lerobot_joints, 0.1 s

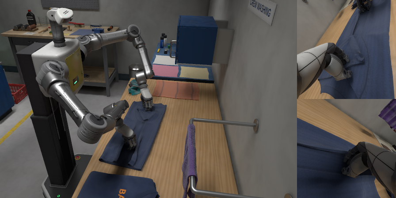R joints 56 52 -82 124 -151 95 -62, 469 -203 817, 0 0 -100, 87 -50 0, 19, tips 16 33 134, 25 68 135, 7 69 135, -11 69 132. L joints 85 60 -123 102 -117 3 -154, 522 204 821, 0 0 -100, -57 82 0, 30, tips 15 -28 134, 25 -74 135, 6 -74 135, -11 -74 131. Torso joints 762. Base. Camera 678 -1228 1749, -8 86 -51, 100 10 1
{"right_j1.pos": 56.0, "right_j2.pos": 52.2, "right_j3.pos": -82.1, "right_j4.pos": 123.5, "right_j5.pos": -151.4, "right_j6.pos": 94.6, "right_j7.pos": -62.4, "right_grip.pos": 18, "right_thumb_x.pos": 15.7, "right_thumb_y.pos": 33.4, "right_thumb_z.pos": 134.4, "right_index_x.pos": 24.8, "right_index_y.pos": 68.4, "right_index_z.pos": 134.9, "right_middle_x.pos": 6.5, "right_middle_y.pos": 68.6, "right_middle_z.pos": 135.0, "right_ring_x.pos": -11.2, "right_ring_y.pos": 69.1, "right_ring_z.pos": 131.5, "left_j1.pos": 84.8, "left_j2.pos": 60.0, "left_j3.pos": -123.4, "left_j4.pos": 101.9, "left_j5.pos": -116.8, "left_j6.pos": 2.9, "left_j7.pos": -154.1, "left_grip.pos": 29, "left_thumb_x.pos": 14.8, "left_thumb_y.pos": -27.5, "left_thumb_z.pos": 134.0, "left_index_x.pos": 24.5, "left_index_y.pos": -73.8, "left_index_z.pos": 135.4, "left_middle_x.pos": 6.5, "left_middle_y.pos": -73.9, "left_middle_z.pos": 135.0, "left_ring_x.pos": -11.4, "left_ring_y.pos": -74.1, "left_ring_z.pos": 131.1, "t1.pos": 761.9, "forward.pos": 0.0, "left.pos": 0.0, "turn_left.pos": 0.0}

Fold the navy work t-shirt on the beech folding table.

{"right_j1.pos": 55.9, "right_j2.pos": 52.1, "right_j3.pos": -82.3, "right_j4.pos": 123.3, "right_j5.pos": -151.9, "right_j6.pos": 94.2, "right_j7.pos": -62.5, "right_grip.pos": 20, "right_thumb_x.pos": 15.7, "right_thumb_y.pos": 32.4, "right_thumb_z.pos": 133.4, "right_index_x.pos": 24.8, "right_index_y.pos": 69.2, "right_index_z.pos": 135.5, "right_middle_x.pos": 6.5, "right_middle_y.pos": 69.2, "right_middle_z.pos": 135.2, "right_ring_x.pos": -11.3, "right_ring_y.pos": 69.1, "right_ring_z.pos": 131.6, "left_j1.pos": 83.9, "left_j2.pos": 60.4, "left_j3.pos": -122.4, "left_j4.pos": 102.1, "left_j5.pos": -117.0, "left_j6.pos": 3.7, "left_j7.pos": -154.3, "left_grip.pos": 29, "left_thumb_x.pos": 14.8, "left_thumb_y.pos": -26.9, "left_thumb_z.pos": 134.1, "left_index_x.pos": 24.6, "left_index_y.pos": -73.6, "left_index_z.pos": 135.4, "left_middle_x.pos": 6.5, "left_middle_y.pos": -73.8, "left_middle_z.pos": 135.2, "left_ring_x.pos": -11.4, "left_ring_y.pos": -74.1, "left_ring_z.pos": 131.0, "t1.pos": 761.4, "forward.pos": 0.0, "left.pos": 0.0, "turn_left.pos": 0.0}
